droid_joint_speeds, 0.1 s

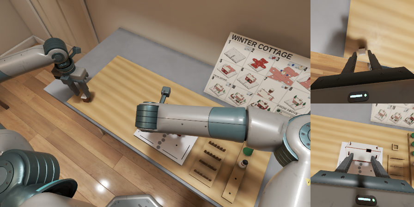R joints 101 -5 -100 114 -113 87 -66, 495 158 115, 50 7 -86, 15 -99 0, 70. L joints 106 102 -105 124 87 -92 52, 344 572 72, 0 0 -100, 50 -87 0, 44. Torso joints 629. Base. Camera 212 -34 759, 39 38 -84, 67 -74 -2

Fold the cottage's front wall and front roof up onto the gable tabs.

[0.12, 0.04, 0.14, 0.09, 0.15, 0.07, 0.00, 0.45, -0.08, -0.01, -0.08, -0.02, -0.07, 0.15, 0.03, 0.66, 0.001, 0.000, 0.000, 0.00]
